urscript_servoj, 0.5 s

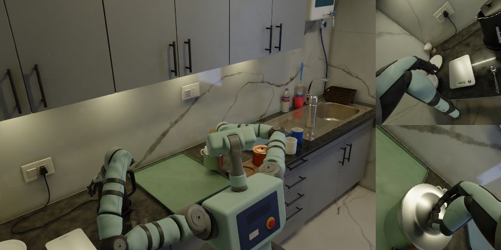R joints 96 84 -82 95 90 -70 76, 614 -370 152, 6 -1 -100, 97 -25 6, 4, tips 15 27 91, 15 48 92, 6 38 53. L joints 150 119 -91 121 144 -139 108, 347 429 350, 0 0 -100, -87 -50 0, 81, tips 13 10 103, 18 -89 104, 3 -90 105. Torso joints 201. Base. Camera -677 799 1060, 73 -56 -39, -62 -78 -5
servoj([1.6803, 1.4639, -1.4369, 1.6649, 1.5687, -1.2200, 1.3238]) # right
rq_move(244) # right
set_thumb([0.015, 0.027, 0.091]) # right
set_index([0.015, 0.048, 0.092]) # right
set_middle([0.006, 0.038, 0.053]) # right
servoj([2.6206, 2.0837, -1.5931, 2.1154, 2.5130, -2.4221, 1.8835]) # left
rq_move(0) # left
set_thumb([0.013, 0.010, 0.103]) # left
set_index([0.018, -0.089, 0.104]) # left
set_middle([0.003, -0.090, 0.105]) # left
set_torso([0.201])
set_base([0.000, 0.000, 0.0000])

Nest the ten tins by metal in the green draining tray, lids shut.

servoj([1.6285, 1.8196, -1.4328, 1.9269, 1.5893, -1.2526, 1.4197]) # right
rq_move(255) # right
set_thumb([0.017, 0.045, 0.079]) # right
set_index([0.019, 0.031, 0.080]) # right
servoj([2.6204, 2.0849, -1.5956, 2.1162, 2.5085, -2.4184, 1.8801]) # left
